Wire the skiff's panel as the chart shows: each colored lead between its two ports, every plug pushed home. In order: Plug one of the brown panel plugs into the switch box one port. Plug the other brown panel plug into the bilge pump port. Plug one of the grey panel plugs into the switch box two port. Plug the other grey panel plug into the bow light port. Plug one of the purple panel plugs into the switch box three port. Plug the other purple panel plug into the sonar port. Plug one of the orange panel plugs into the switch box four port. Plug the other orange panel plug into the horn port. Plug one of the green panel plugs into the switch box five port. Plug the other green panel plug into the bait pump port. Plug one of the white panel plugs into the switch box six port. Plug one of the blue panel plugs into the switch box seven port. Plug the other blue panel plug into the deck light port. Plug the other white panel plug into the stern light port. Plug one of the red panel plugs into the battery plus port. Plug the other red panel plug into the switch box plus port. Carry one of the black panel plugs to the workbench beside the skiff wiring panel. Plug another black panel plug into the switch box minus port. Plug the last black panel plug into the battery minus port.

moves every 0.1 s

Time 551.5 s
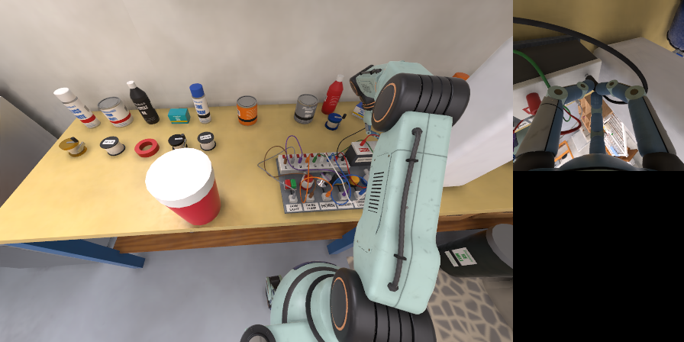C555 R631621380561574472567433468004t500484648i508500641m493501641e570546319 E495555

R501503499t500501499
R500505500t500501498
R500505501t500502497
R500504501t500503497
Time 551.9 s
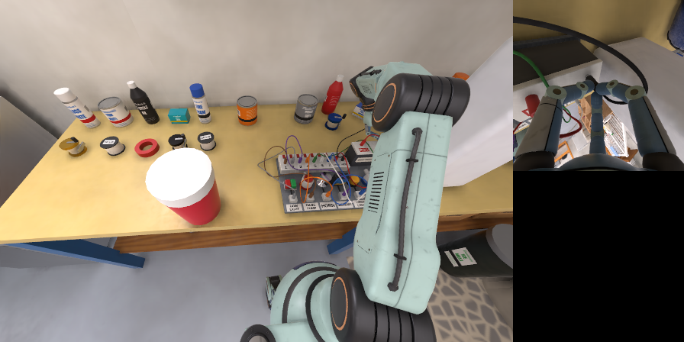C555 R631622380561574472567433468004t500484646i508500641m493501641e570546319 E495555

R500504500t500503498
Rt500503499
hold
hold
R499504500
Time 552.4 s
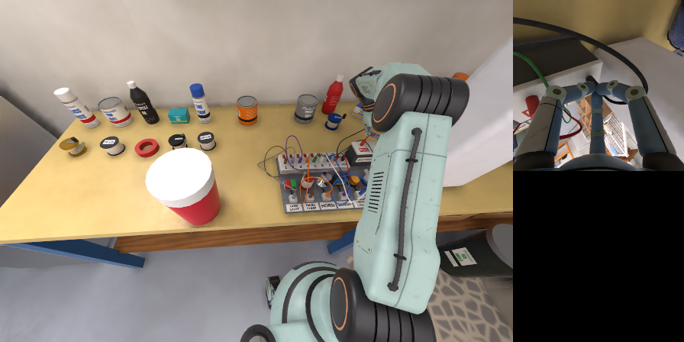C555 R631622380562574472567433468003t500486645i507501641m493501641e570546319 E495555

R499506500
R499508501
R499509501
R499510500
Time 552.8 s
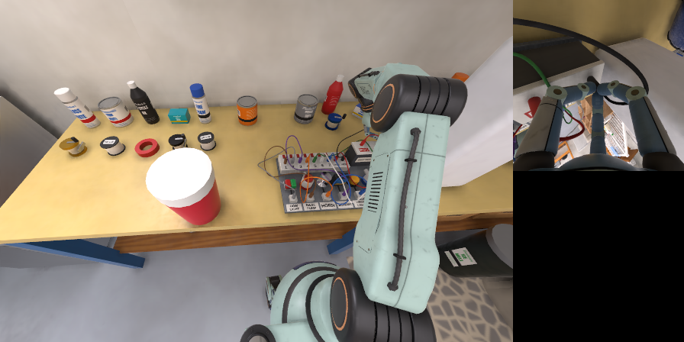C555 R631623381562574473566432468003t500487644i507503642m493503641e570547319 E495555

R499510500t500496503
Rt500497502
R500506500
hold
Ri485493490
